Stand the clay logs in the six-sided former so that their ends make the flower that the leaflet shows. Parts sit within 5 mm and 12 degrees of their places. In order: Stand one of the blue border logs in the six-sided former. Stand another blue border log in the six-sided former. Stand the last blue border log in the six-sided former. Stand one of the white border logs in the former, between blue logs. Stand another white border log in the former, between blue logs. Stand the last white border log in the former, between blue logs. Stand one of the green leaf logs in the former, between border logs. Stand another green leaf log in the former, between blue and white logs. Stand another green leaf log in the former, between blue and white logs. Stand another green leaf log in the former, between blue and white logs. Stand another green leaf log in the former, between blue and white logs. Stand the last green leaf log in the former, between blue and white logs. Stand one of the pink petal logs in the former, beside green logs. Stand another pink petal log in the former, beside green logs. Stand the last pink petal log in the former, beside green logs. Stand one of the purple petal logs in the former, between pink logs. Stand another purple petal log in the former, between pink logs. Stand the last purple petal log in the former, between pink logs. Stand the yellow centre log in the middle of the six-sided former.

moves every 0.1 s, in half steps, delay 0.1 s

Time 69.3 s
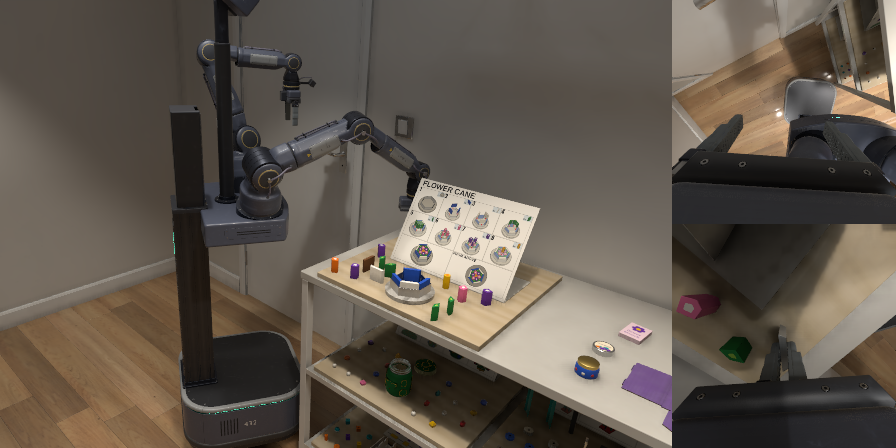C521 R579681707500600500400500493009e520580677 L459597779500600500532500405110e383533757

R498434498
R496412496500498498500
R483408492500490500500
R449424474498468500500
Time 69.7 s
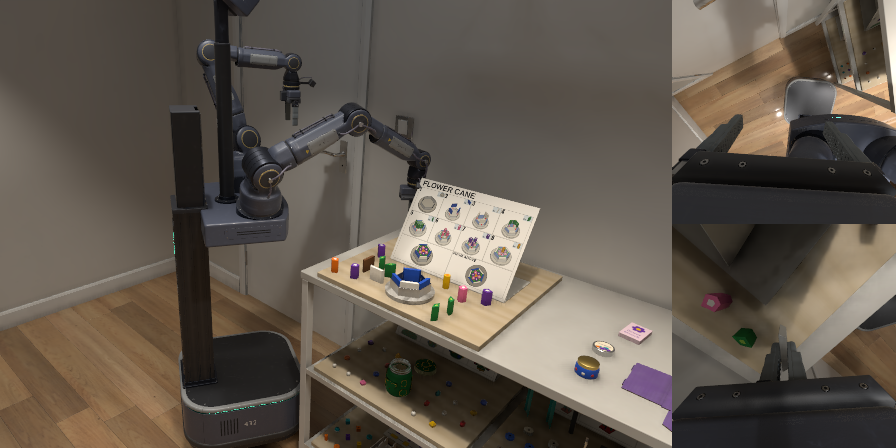C521 R578665706500600500400500491008e515569675 L459597779500600500532500405110e383533757

R412452451494446501500
R400468431494430503500
R406476416494422505500
R426484398496420504500
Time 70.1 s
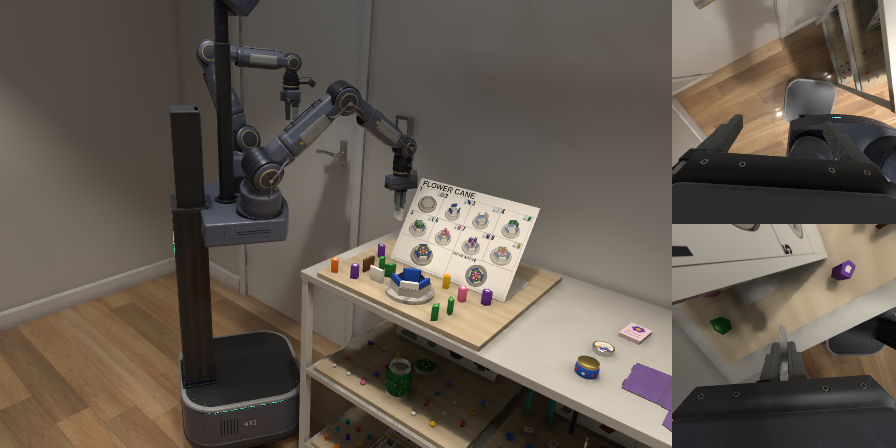C521 R560657694500600496415498448008e505552663 L458597779500600500532500405110e383533757

R443490386498418504500
R462496375500420504500
R476500374500422504500e479488404
R490504372500422504500
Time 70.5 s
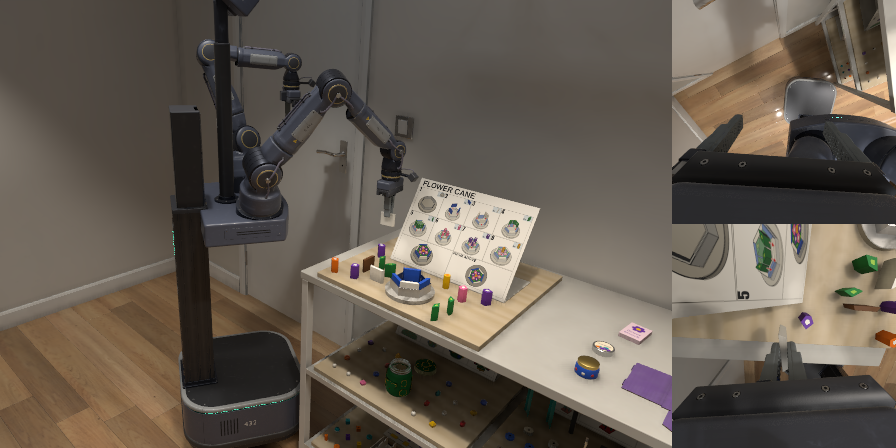C521 R551656669501600496457497410008e499545644 L458597779500600500532500405110e383533757

R502508371500422502500
R508512374500424502500
R510512374500426502500
R512512374500428502500
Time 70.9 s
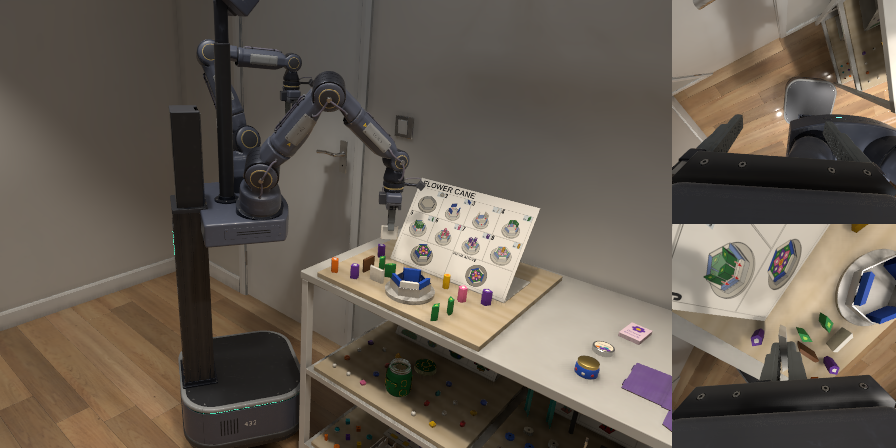C521 R552658643501600497511497401008e496547628 L459597779500600500532500405110e383533757

R512510374500428502500
R510512376502426500500
R511512378502428500500
R507516403500442500500
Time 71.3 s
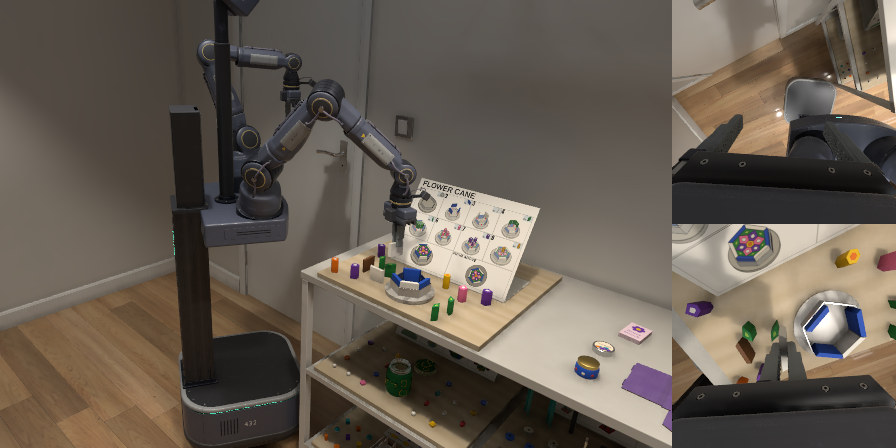C521 R554661619501600499554499416008e494551618 L459597779500600500532500405110e383533757

R504520431500458500500
R502514464500476498500
hold
R498498500
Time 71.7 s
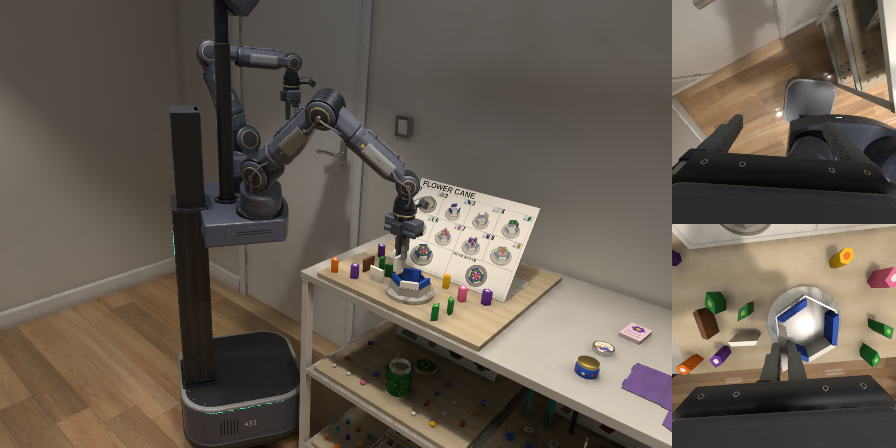C521 R556664607501600500574499433008e494556610 L459597779500600500532500405110e383533757

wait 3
R498498502
hold
R498498502
hold
hold
R495508509502500502500
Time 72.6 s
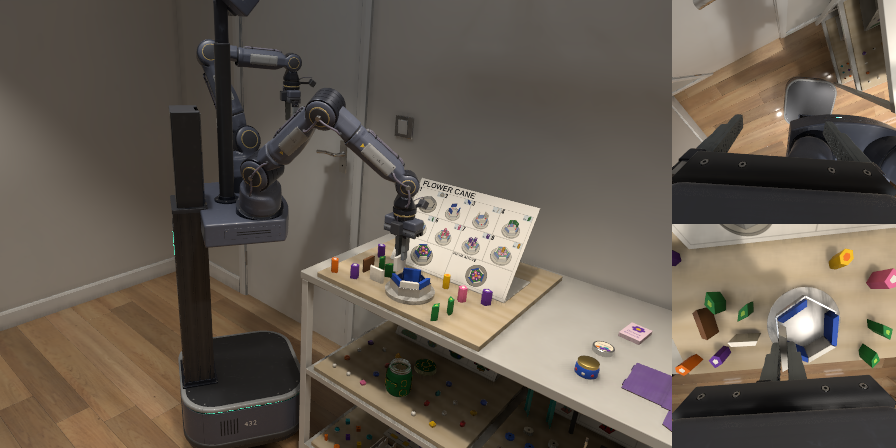C521 R556664607502600499574498432008e494555610 L459597779500600500532500405110e383533757

R493518513504500502500
R497524508
R500522500
R502528498
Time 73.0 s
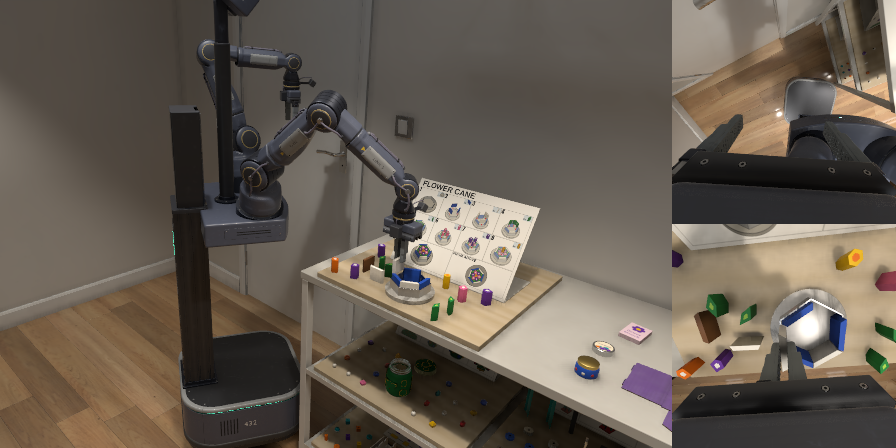C521 R555668609501600501574500432008e496557610 L459597779500600500532500405110e383533757

R500534498
R498538500
R496534500
R498520502
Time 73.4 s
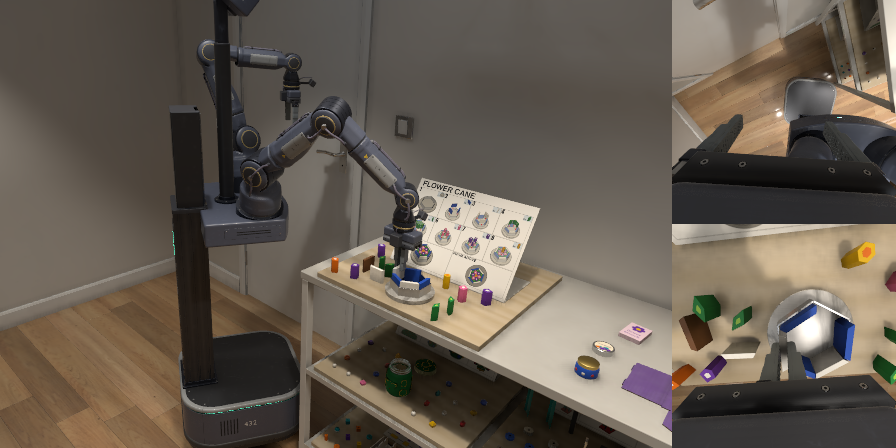C521 R556676608501600501574500433008e500562608 L459597779500600500532500405110e383533757

hold
R498498502
hold
R498498500500500500517
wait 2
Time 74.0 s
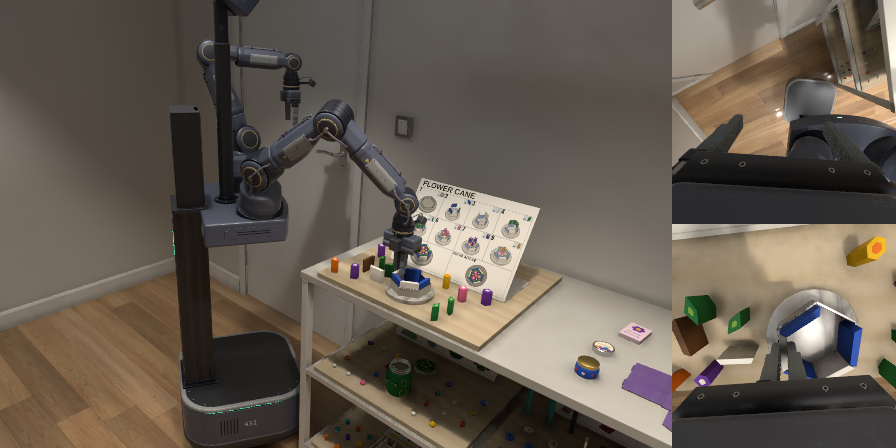C521 R556677608500600501574500432008e500563609 L459597779500600500532500405110e383533757

hold
hold
hold
R496494502500498498500
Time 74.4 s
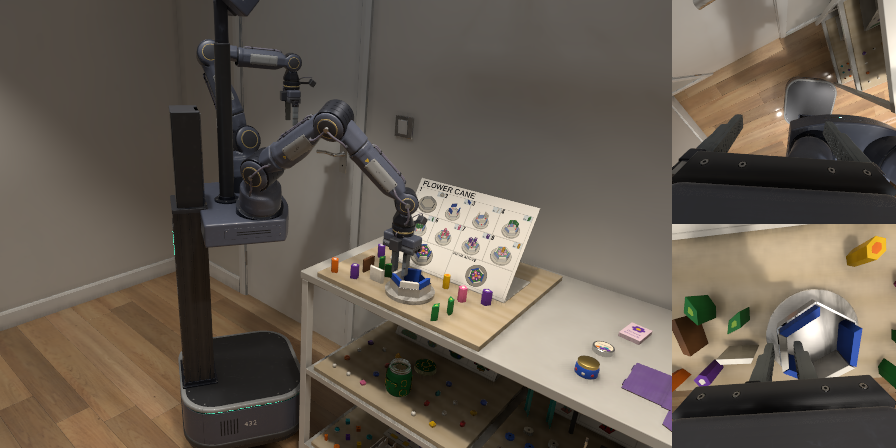C521 R556677608500600501574500432025e500563609 L459597779500600500532500405110e383533757

R492472505500488498500
R489452505500472500500
R479458510500448500500
R470480515500426500500e472486483
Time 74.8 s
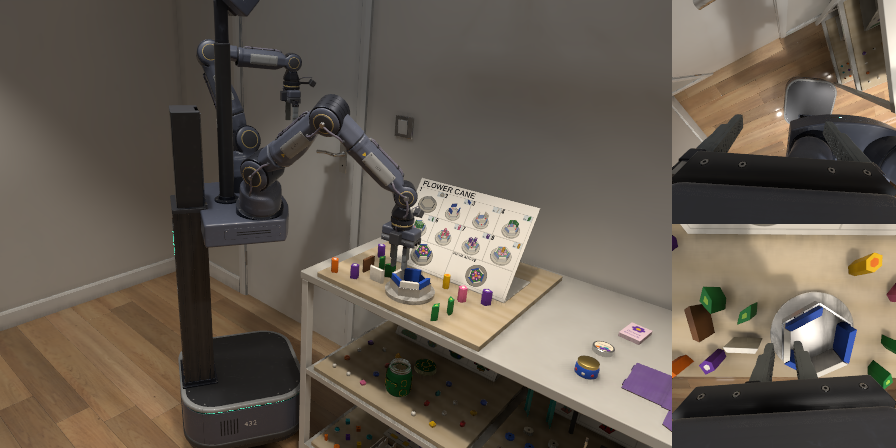C521 R554671609501600501582500443025e497559609 L459597779500600500532500405110e383533757

R466494518500416498500
R466498518500412498500
R466498520498410498500
R466498520498412500500
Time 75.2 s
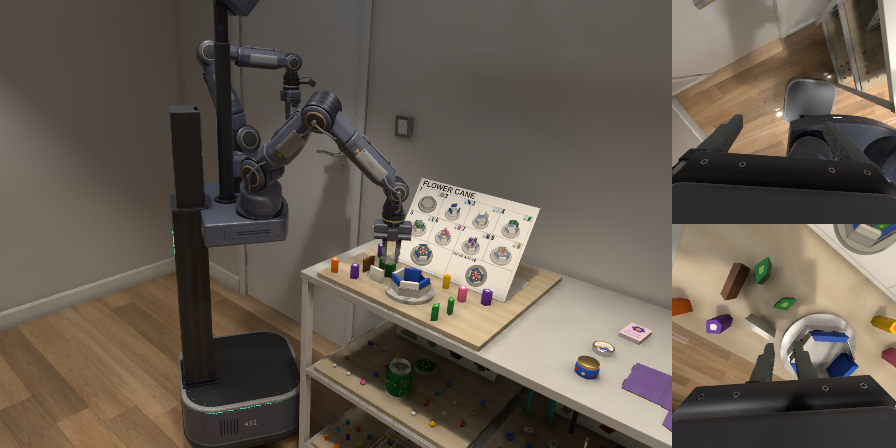C521 R548670613501600501600499501025e492557605 L459597779500600500532500405110e383532757

R464500518500414500500
R468502518500418500500
R473508513500432500500
R479512512500448500500
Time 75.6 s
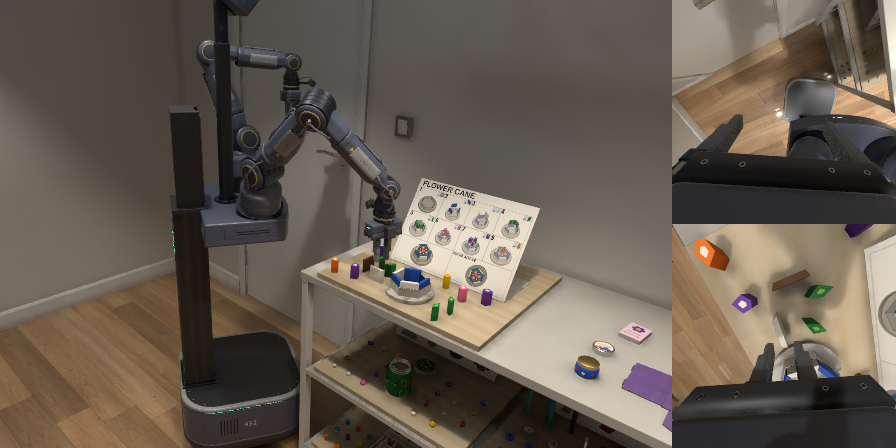C521 R541671617500600501582499558025e488556603 L459597779500600500532500405110e383532757

R487510508500470500500
hold
hold
hold
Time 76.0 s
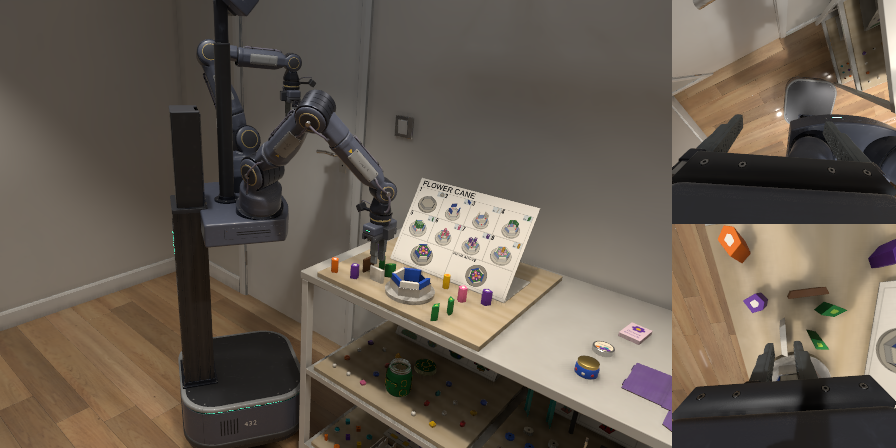C521 R539672618500600501570499572025e488556602 L459597779500600500532500405110e383532757

R498518500500502500500
R498536500498504500500
R498542500
R498534500
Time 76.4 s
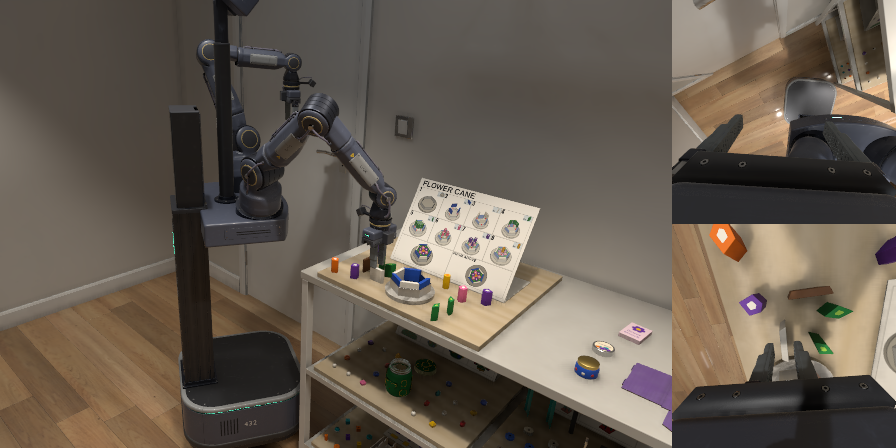C521 R539677618500600500571500571025e490558602 L459597779500600500532500405110e383532757

R498518498
hold
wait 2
R498498502500500500482
hold
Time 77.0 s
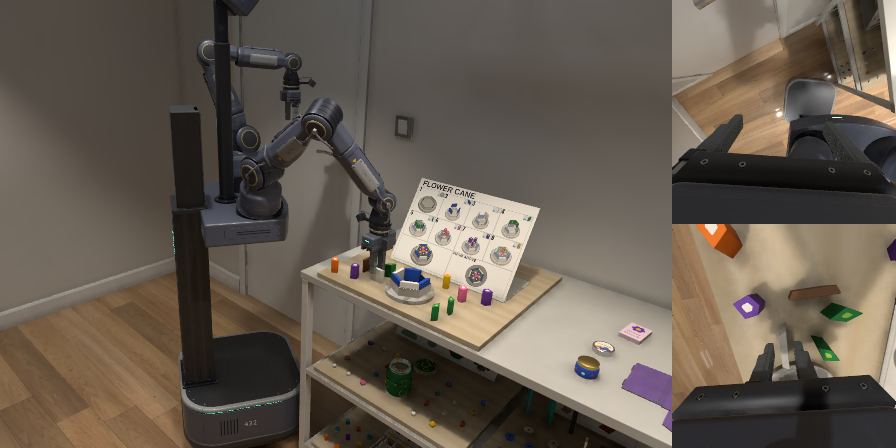C521 R539681618500600500571500570025e493561602 L459597779500600500532500405110e383532757

hold
hold
hold
hold
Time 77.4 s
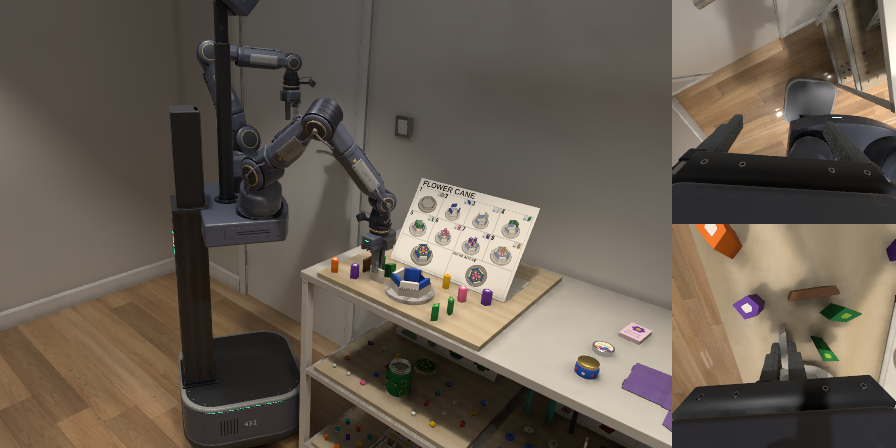C521 R539681618500600500571500570009e493561602 L459597779500600500532500405110e383532757

R498480500500500500497
R498448500
R504418498500502500500
R511404495500506500500
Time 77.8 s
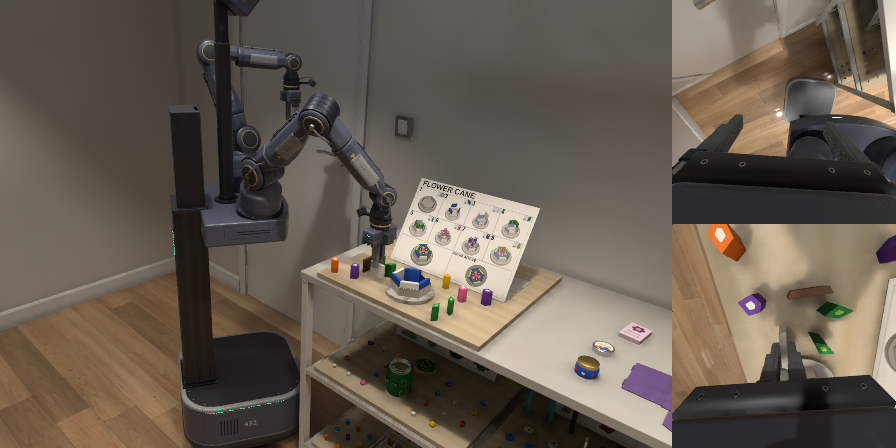C521 R540672617500600500571500570008e488556603 L459597779500600500532500405110e383532757

R540426483500516500500
R585462466500532500500e525526493
R614492455500544500500
R625500450500550500500
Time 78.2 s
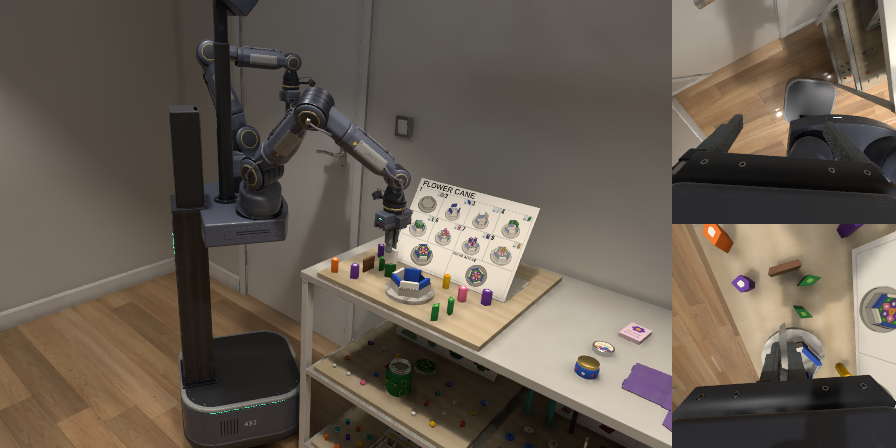C521 R555662611500600500584500554008e491559603 L458597779500600500532500405110e383533757

R610504456500544498500
R587512464498534498500
R552514478498522498500
R523508491
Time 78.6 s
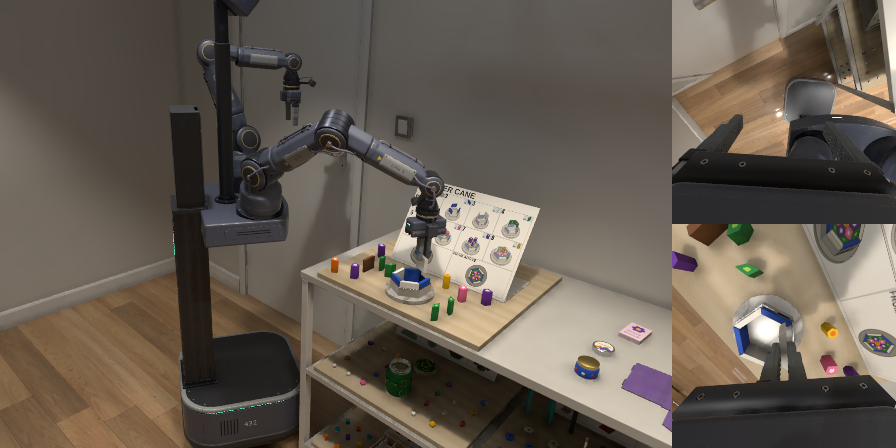C521 R573664604500600500595500532008e501569604 L459597779500600500532500405110e383533757

R504500498
R498498500500500500500
hold
hold
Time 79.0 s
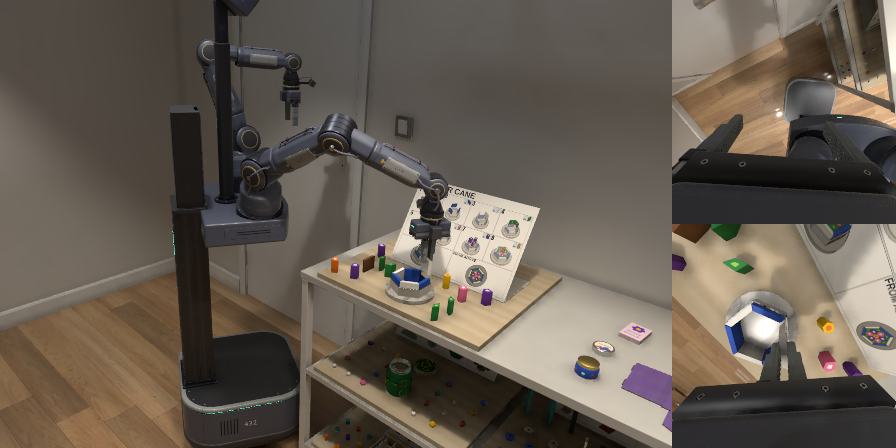C521 R574664603500600500595500530008e504572604 L459597779500600500532500405110e383533757

hold
R500508504
R502518504
R500524502
R496522500
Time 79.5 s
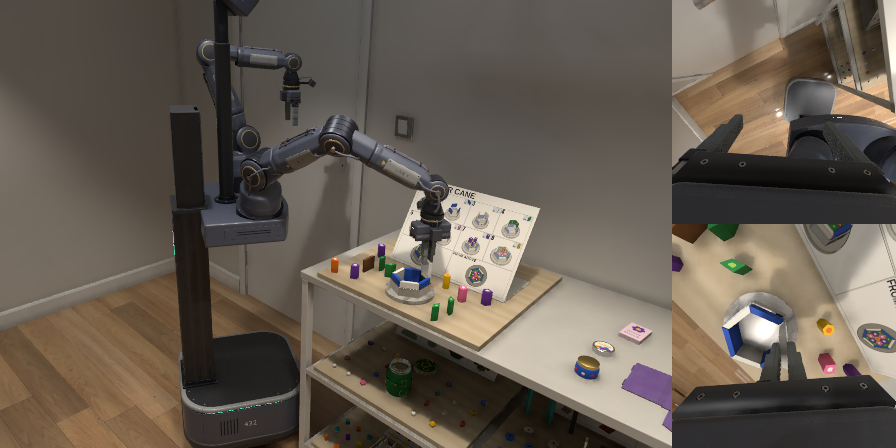C521 R575666604500600500595500530008e505573604 L459597779500600500532500405110e383533757

R492526499
R492534499
R496536500
R500532502
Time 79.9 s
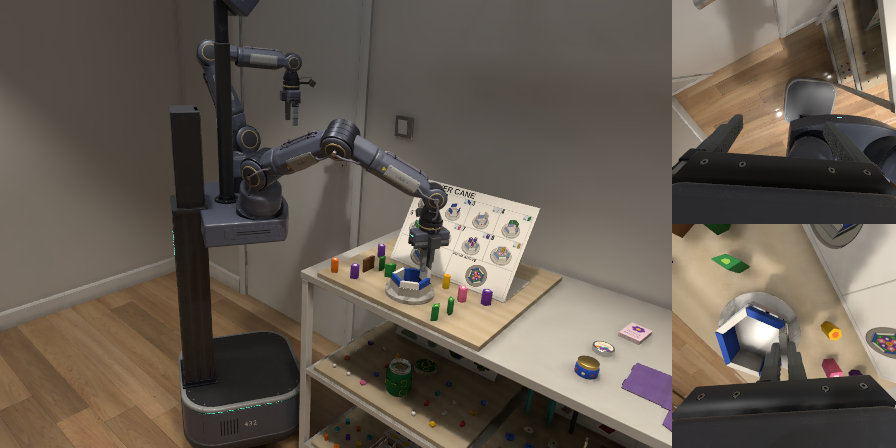C521 R574673603500600500595500530008e506576604 L459597779500600500532500405110e383533757

R500518502
hold
hold
R498498500500500500515
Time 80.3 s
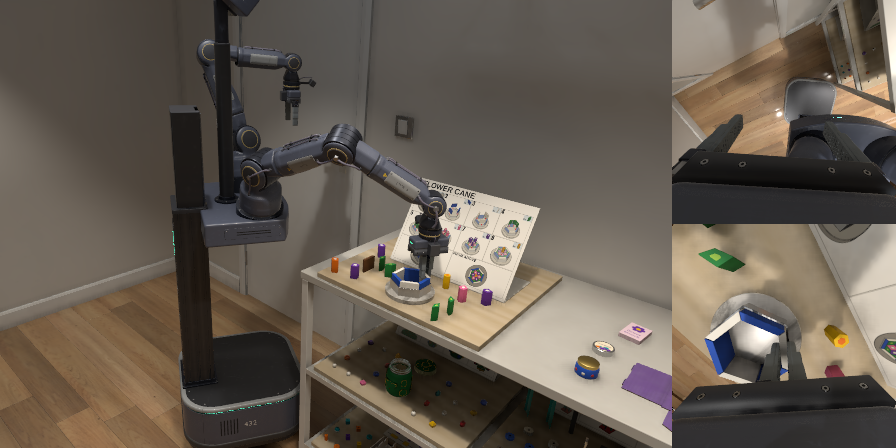C521 R574677604500600500595500530008e507578603 L459597779500600500532500405110e383533757

hold
hold
hold
R496492502
R493470509500506498500
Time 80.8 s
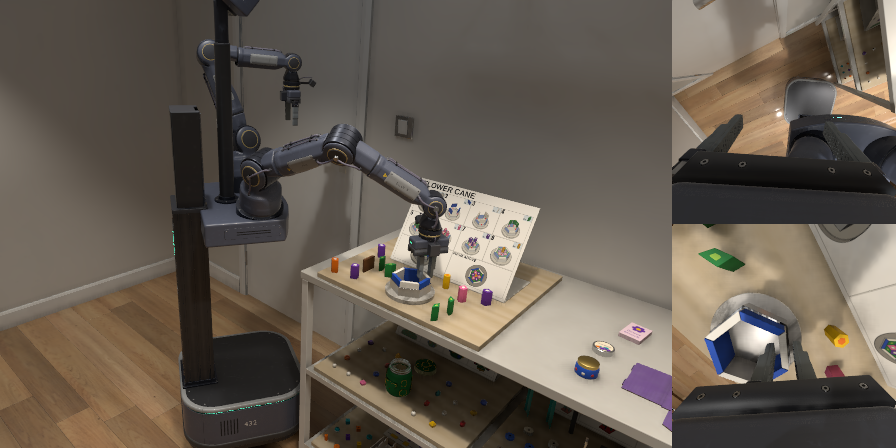C521 R574677604500600500595500530023e507578603 L459597779500600500532500405110e383533757

R482450520500514498500
R459458547500538500500
R434480574500560500500
R421494589500572500500
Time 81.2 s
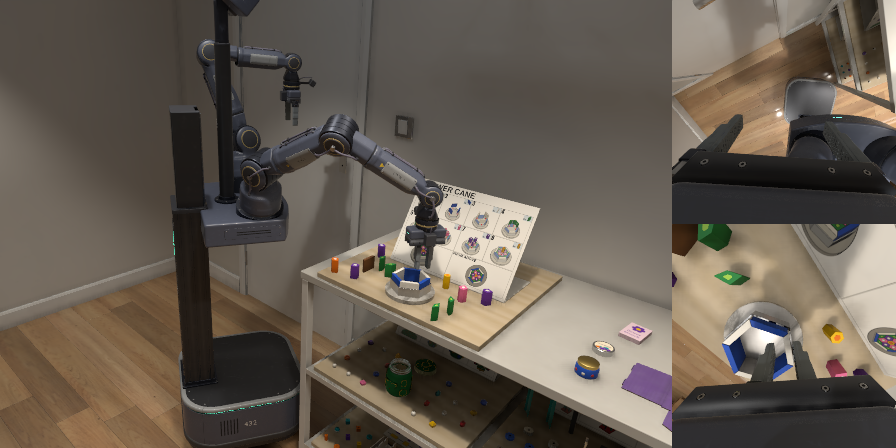C521 R569670610500600500599500511023e502566607 L459597779500600500532500405110e383533757

R419498589500574500500
R420498591500576502500
R423500587500572502500
R439506569500558500500e491472531
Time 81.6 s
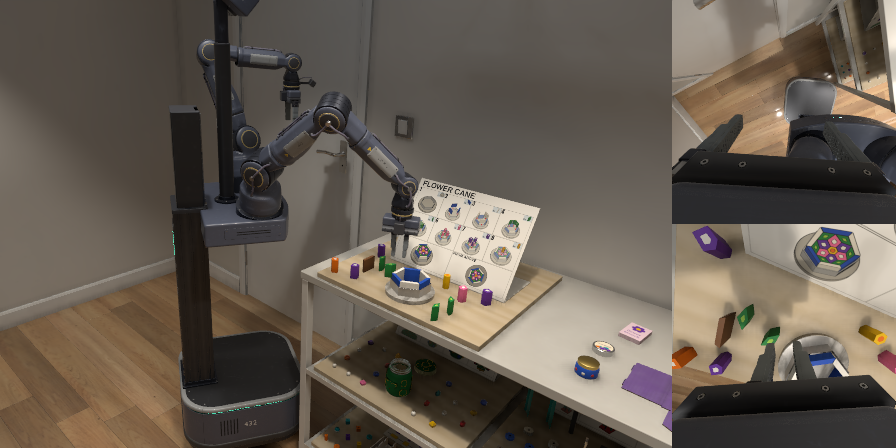C521 R554670627501600499594499465023e499557614 L459597779500600500532500405110e383533757

R455514549502542500500e500488522
R477510525502522500500e503496512
hold
hold
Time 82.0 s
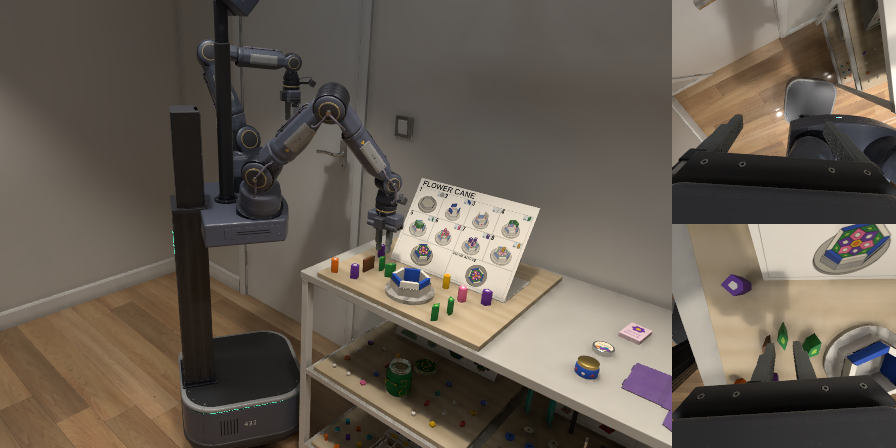C521 R545672638501600500578499437023e499553620 L459597779500600500532500405110e383532757

hold
hold
R498510500
R498520500500500502500
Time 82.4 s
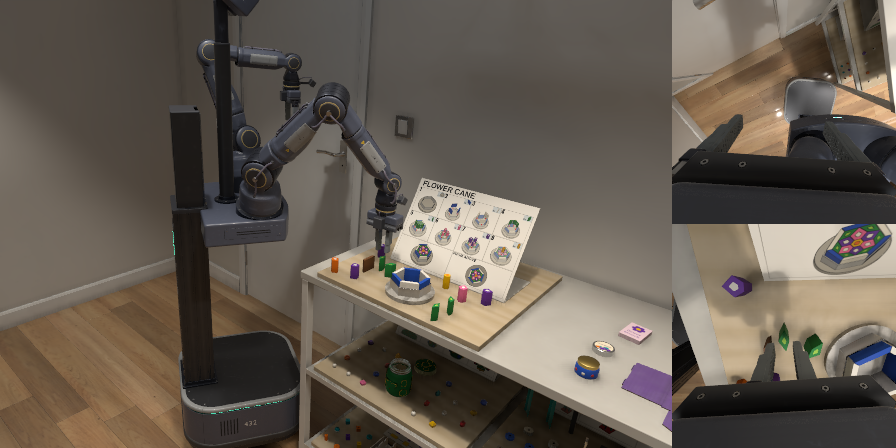C521 R545673638500600500578500437023e499553620 L459597779500600500532500405110e383532757

R500522500
R500520500
R498520500
R498518500
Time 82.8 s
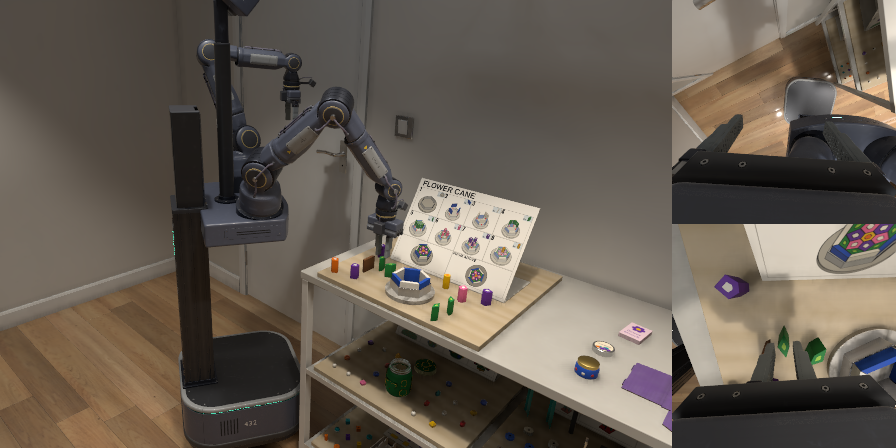C521 R545677638499600500578500437023e502556620 L459597779500600500532500405110e383532757

R498510500
hold
hold
R498498500500500500489
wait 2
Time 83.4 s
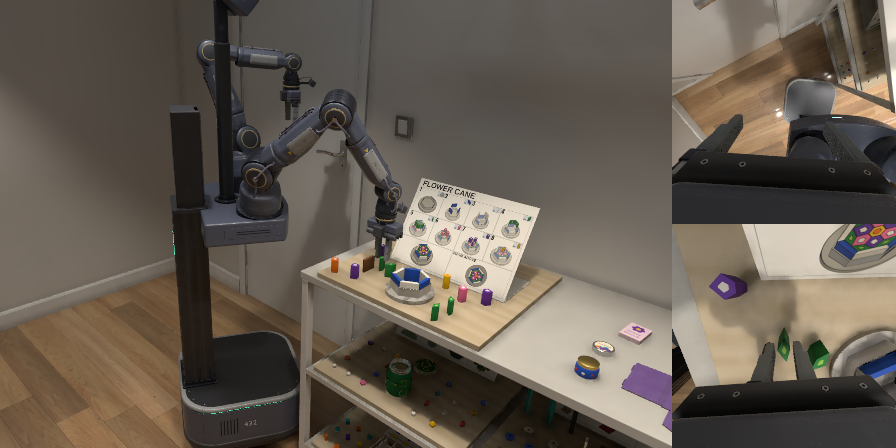C521 R545679638499600500578500437023e503557620 L459597779500600500532500405110e383532757

hold
R498494500
R498468500
R498436498
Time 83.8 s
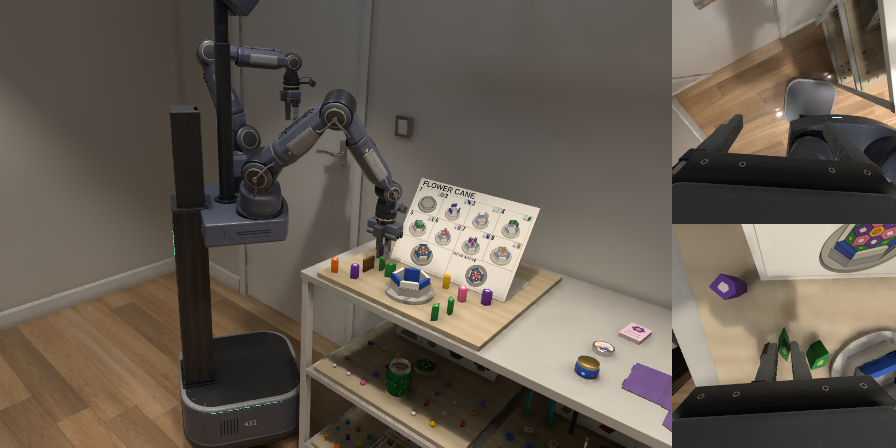C521 R545679638499600500578501437016e502556620 L459597779500600500532500405110e383532757

R500414496500502498500
R504410485500508500500
R523440453500528500500
R545472415500548500500
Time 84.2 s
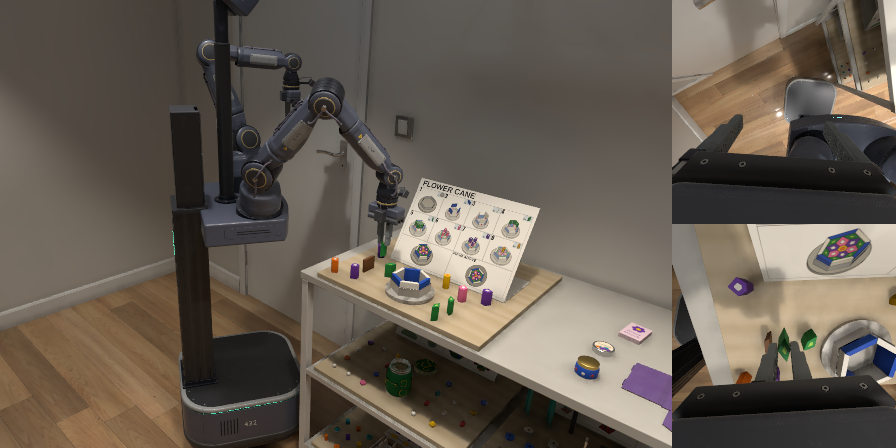C521 R546664637500600500577500436016e494549620 L458597779500600500532500405110e383532757

R557494393500560500500
R557502395500560500500
R546508410498552500500
R531514436498538500500
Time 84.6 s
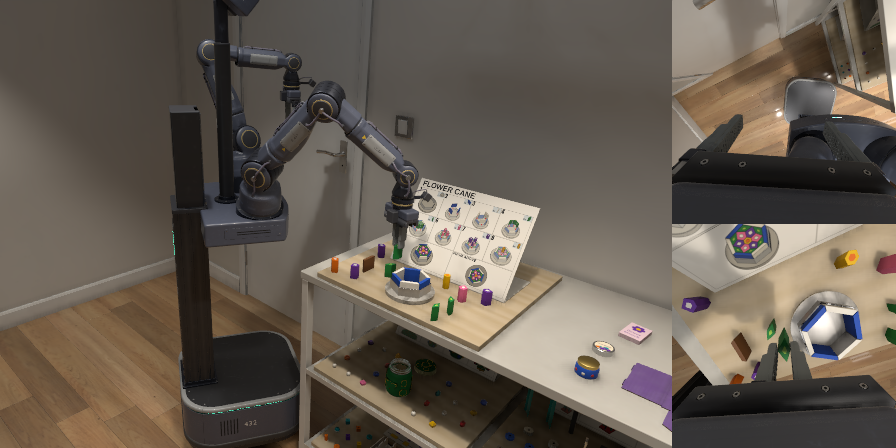C521 R558661615499600500542500409016e497554615 L459597779500600500532500405110e383532757

R515510468500518498500
R503504490500506498500
hold
hold
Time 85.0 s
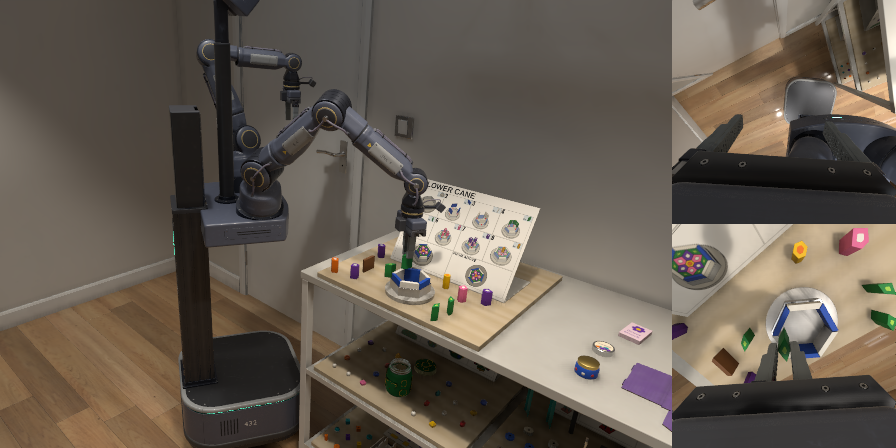C521 R561663609500600500530500405016e499557614 L459597779500600500532500405110e383532757

R500508498
R499522494500498500500
R497536494502498502500
R498542496506498503500
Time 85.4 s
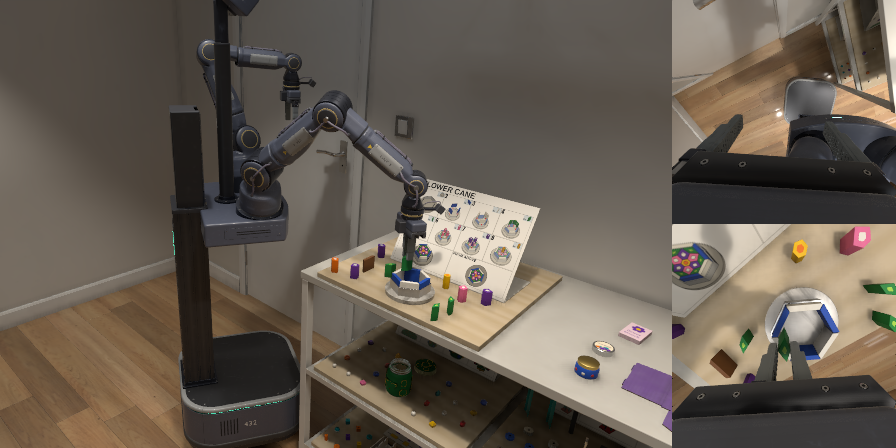C521 R561666608499600500531500405016e501559613 L459597779500600500532500405110e383532757

R498540502508500501500
R498530504506502501500
R496516504
R496504502
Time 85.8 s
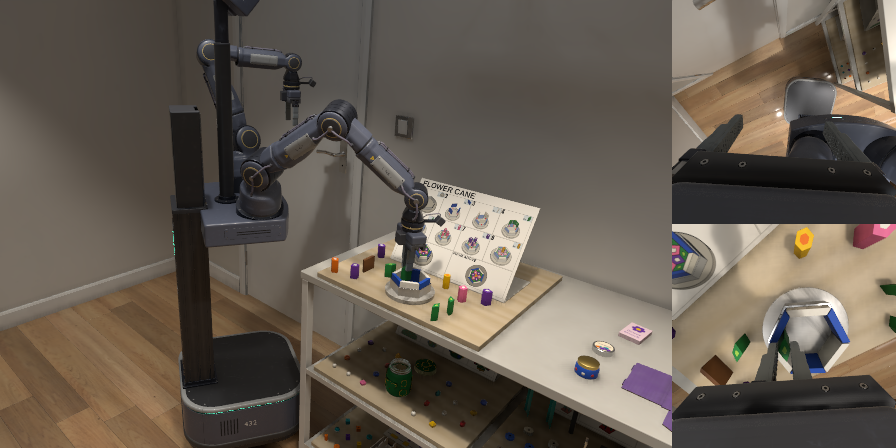C521 R561674608498600504531505405016e503563611 L459597779500600500532500405110e383532757

hold
hold
R498498500500500500512
hold
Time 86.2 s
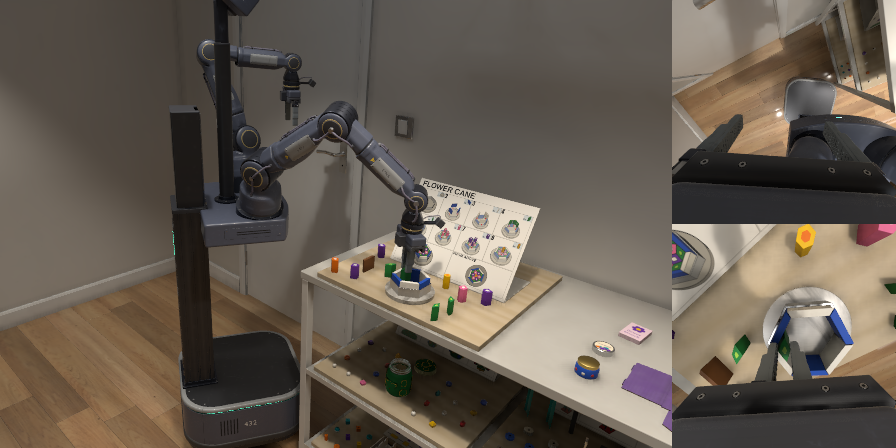C521 R561674608498600505531505405016e503564611 L459597779500600500532500405110e383532757

hold
hold
R494494499
R478480486500496500500
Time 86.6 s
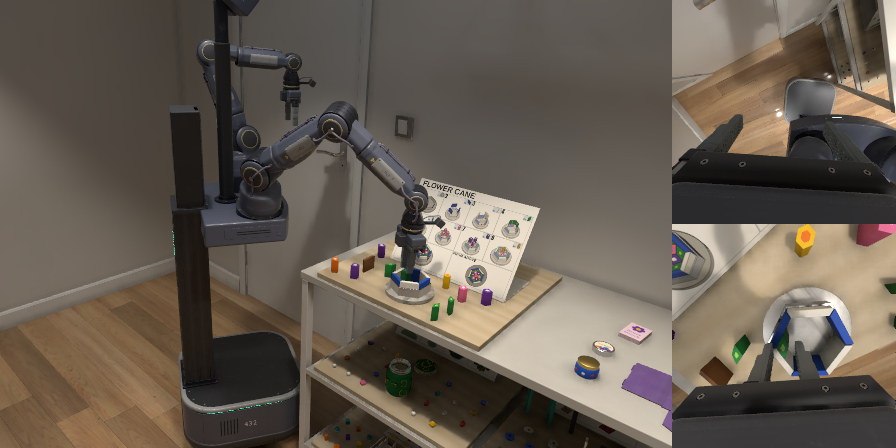C521 R561674608497600505531505405028e504564611 L459597779500600500532500405110e383532757

R454466467498492500500
R425470444496488500500
R403486428496486500500
R392494419496484502500e434470469
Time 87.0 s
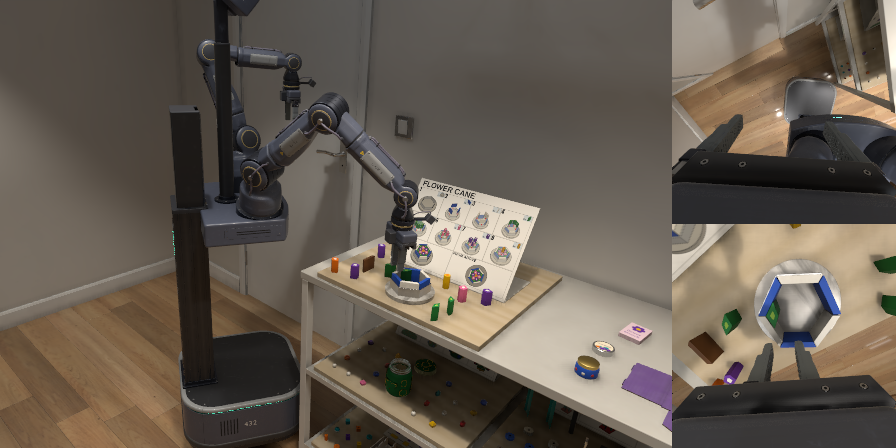C521 R550669600497600503537504407028e497558609 L459597779500600500532500405110e383532757

R392496419494482503500
R390496420494482503500
R393494421496484502500
R390494418496484504500
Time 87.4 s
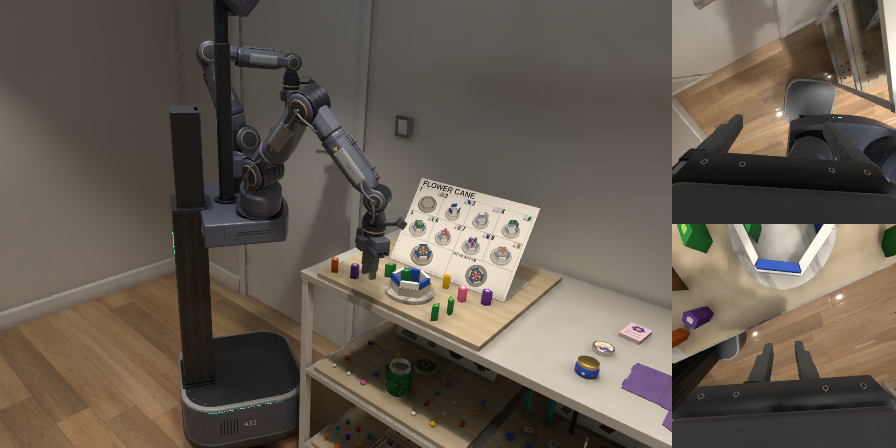C521 R527669583496600499548501412028e483552604 L459597779500600500532500405110e383533757

R390496418494484505500
R392496417494484505500
R390496420494484505500
R392494419496482502500
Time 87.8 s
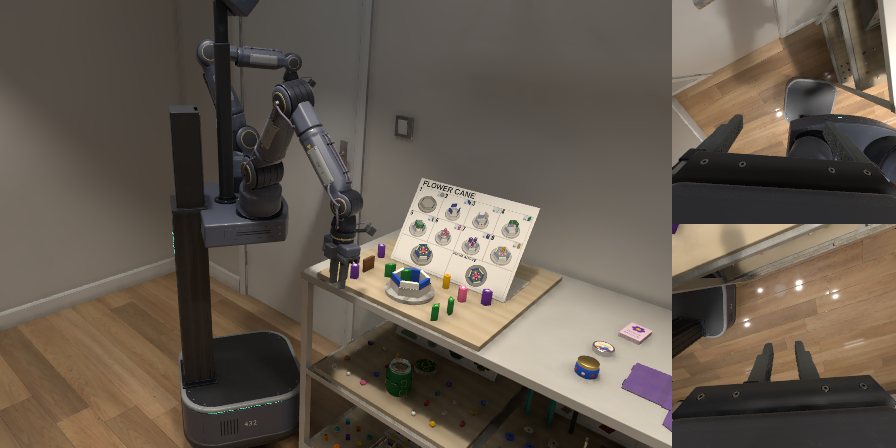C521 R502668564493600495559500419028e471548601 L458597779500600500532500405110e383533757

R393494421496482502500
R392494419494484505500
R392496419494484505500
R394496419496484504500
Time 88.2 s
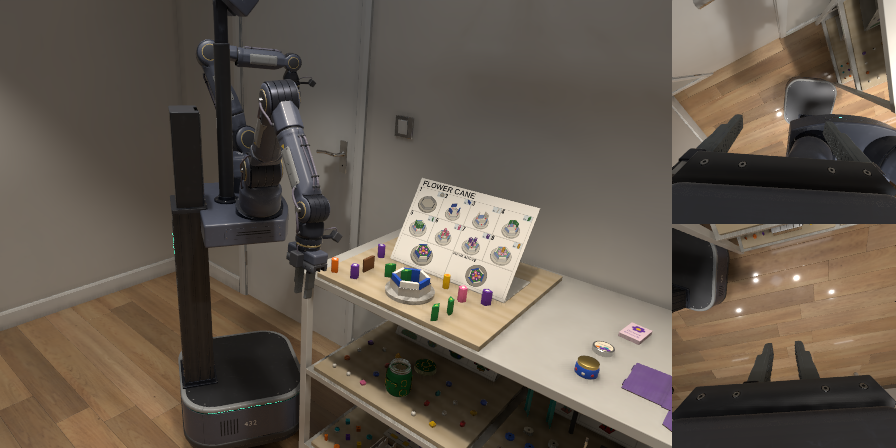C521 R482667549491599491567499426028e465548598 L458597779500600500532500405110e383533757

R395496421496484504500
R410496434496486504500
R430496449496488504500e466512480
R461496472e477506489
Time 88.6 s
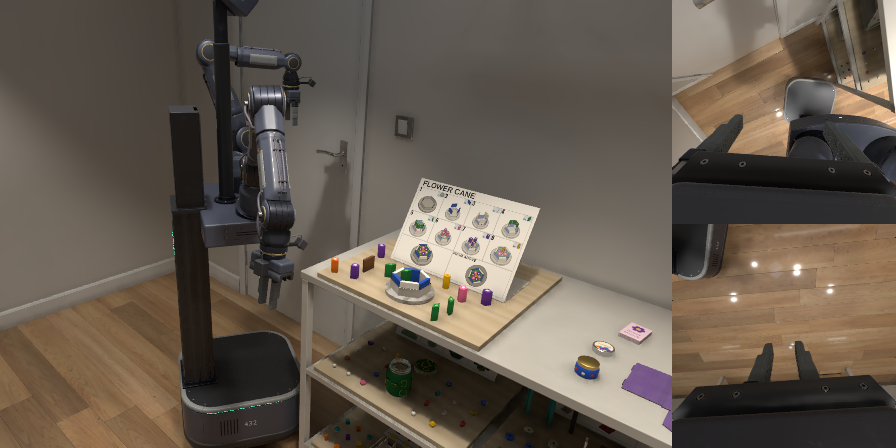C521 R462667534490599488575500434028e457551593 L458597779500600500532500405110e383533757

R485498492498498500500
hold
hold
hold
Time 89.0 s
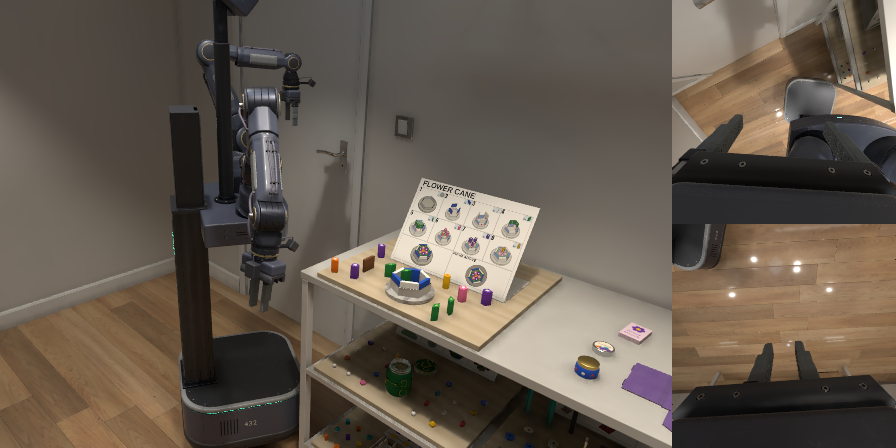C521 R459667531490599487576500436028e454552591 L458597779500600500532500405110e383533757

hold
B503501504
B513506517
B526513536
R507494507 B537519551
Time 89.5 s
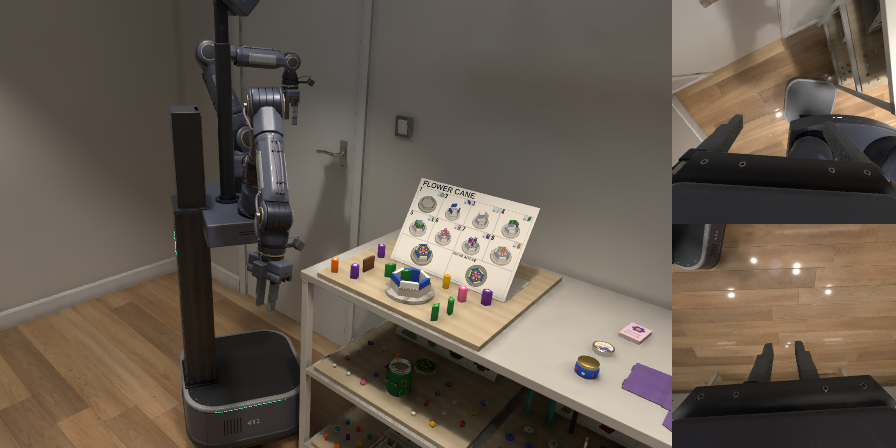C521 R470667537491599487580500439028e463552598 L457596784501600501536501407110e384533759

B544522561
B547524565
B543522561
B536519551
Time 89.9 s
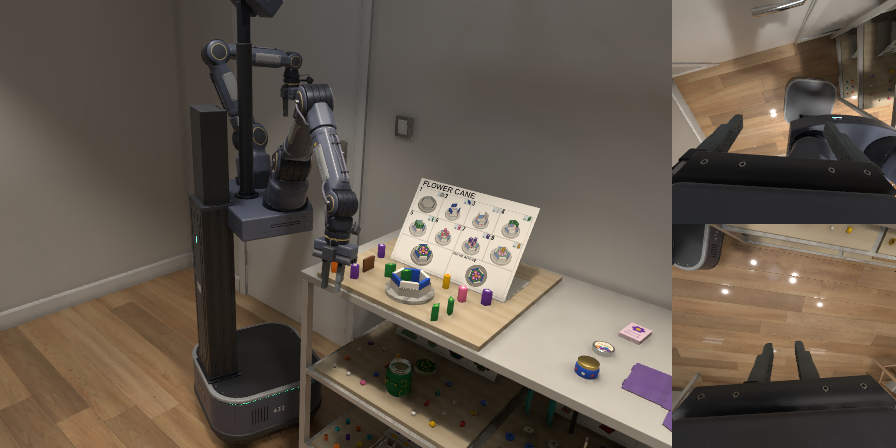C521 R508667562492599485588500453028e487552616 L456597804500600500551500414110e387533766

B526513536
B513506518
B511499513
B521494523
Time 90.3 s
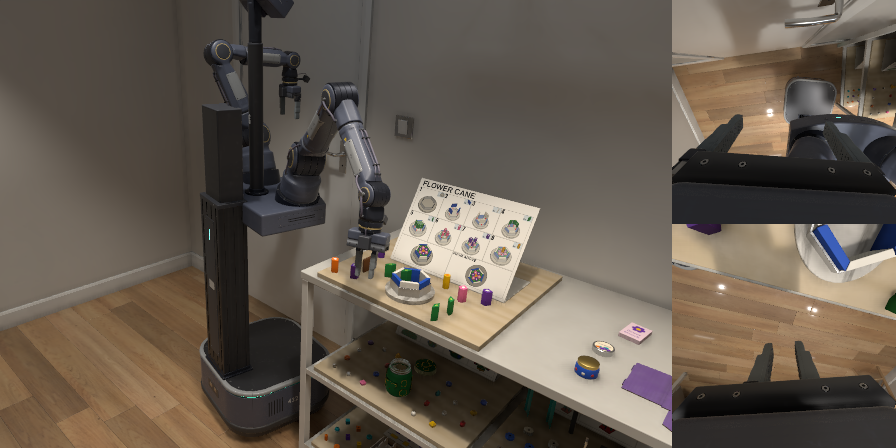C521 R527666578493599484592500461028e504552634 L454597815500600500558500419110e388533771

B537490540
B548488550
B552488554
B547489549
